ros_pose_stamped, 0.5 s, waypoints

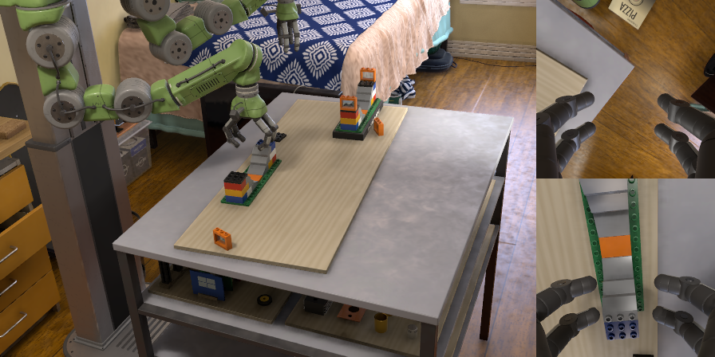R 472 52 101, 0 -1 -100, -100 -2 0, 55, tips 18 -35 135, 18 36 135, -18 35 135, -18 -35 135. L 317 662 180, 0 0 -100, -59 81 0, 65, tips 18 41 147, 18 -41 147, -18 -41 147, -18 41 147. Base. Camera 1294 -1436 923, -41 78 -48, 90 43 -7
right_pose: {position: {x: 0.4718, y: 0.0521, z: 0.1014}, orientation: {x: 0.715, y: -0.699, z: 0.001, w: 0.004}}
right_gripper: {position: 0.0545}
right_thumb: {thumb_x: 0.0184, thumb_y: -0.0350, thumb_z: 0.1354}
right_index: {index_x: 0.0184, index_y: 0.0356, index_z: 0.1354}
right_middle: {middle_x: -0.0184, middle_y: 0.0355, middle_z: 0.1353}
right_ring: {ring_x: -0.0184, ring_y: -0.0355, ring_z: 0.1354}
left_pose: {position: {x: 0.3167, y: 0.6615, z: 0.1798}, orientation: {x: 0.310, y: -0.951, z: 0.002, w: 0.000}}
left_gripper: {position: 0.0655}
left_thumb: {thumb_x: 0.0183, thumb_y: 0.0407, thumb_z: 0.1469}
left_index: {index_x: 0.0184, index_y: -0.0407, index_z: 0.1466}
left_middle: {middle_x: -0.0184, middle_y: -0.0413, middle_z: 0.1465}
left_ring: {ring_x: -0.0184, ring_y: 0.0411, ring_z: 0.1466}
base: {forward: 0.0000, left: 0.0000, turn_left: 0.000}

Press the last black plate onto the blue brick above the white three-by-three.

right_pose: {position: {x: 0.4422, y: 0.2284, z: 0.0711}, orientation: {x: 0.692, y: -0.722, z: -0.001, w: -0.001}}
right_gripper: {position: 0.0552}
right_thumb: {thumb_x: 0.0183, thumb_y: -0.0356, thumb_z: 0.1354}
right_index: {index_x: 0.0184, index_y: 0.0351, index_z: 0.1352}
right_middle: {middle_x: -0.0184, middle_y: 0.0359, middle_z: 0.1354}
right_ring: {ring_x: -0.0184, ring_y: -0.0351, ring_z: 0.1347}
left_pose: {position: {x: 0.3166, y: 0.6616, z: 0.1796}, orientation: {x: 0.310, y: -0.951, z: 0.002, w: 0.000}}
left_gripper: {position: 0.0657}
left_thumb: {thumb_x: 0.0183, thumb_y: 0.0409, thumb_z: 0.1469}
left_index: {index_x: 0.0184, index_y: -0.0411, index_z: 0.1466}
left_middle: {middle_x: -0.0184, middle_y: -0.0410, middle_z: 0.1465}
left_ring: {ring_x: -0.0184, ring_y: 0.0417, ring_z: 0.1472}
base: {forward: 0.0001, left: -0.0001, turn_left: 0.000}
